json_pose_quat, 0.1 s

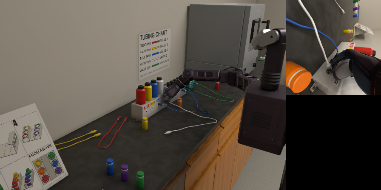R 634 -296 56, 64 -12 -75, -1 99 -17, 6, tips 18 30 104, 22 50 106, 9 49 105, -8 35 47, -18 35 43. Base. Camera -102 1035 653, 53 -77 -35, -83 -56 1
{"arm": {"position": [0.634, -0.296, 0.056], "rotation": [0.342, -0.034, 0.936, -0.078], "gripper": 0.006, "thumb": [0.018, 0.030, 0.104], "index": [0.022, 0.050, 0.106], "middle": [0.009, 0.049, 0.105], "ring": [-0.008, 0.035, 0.047], "little": [-0.018, 0.035, 0.043]}, "base": [0.000, 0.000, 0.000]}

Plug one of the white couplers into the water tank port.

{"arm": {"position": [0.639, -0.298, 0.052], "rotation": [0.343, -0.033, 0.935, -0.080], "gripper": 0.000, "thumb": [0.013, 0.056, 0.092], "index": [0.017, 0.033, 0.099], "middle": [0.005, 0.035, 0.098], "ring": [-0.009, 0.036, 0.047], "little": [-0.018, 0.034, 0.043]}}
